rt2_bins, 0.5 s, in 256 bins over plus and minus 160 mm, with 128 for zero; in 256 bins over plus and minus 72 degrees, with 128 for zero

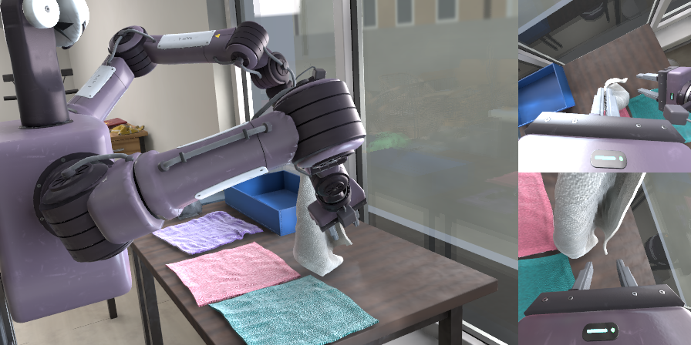R 614 6 133, 47 46 -75, 88 -20 43, 44. L 616 107 297, 50 0 -87, -42 -87 -25, 3. Base. Camera -5 -877 544, 42 87 -25, 89 -45 -8

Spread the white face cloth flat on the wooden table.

0 131 141 117 129 127 134 153 128 128 128 128 128 128 244 128 128 128
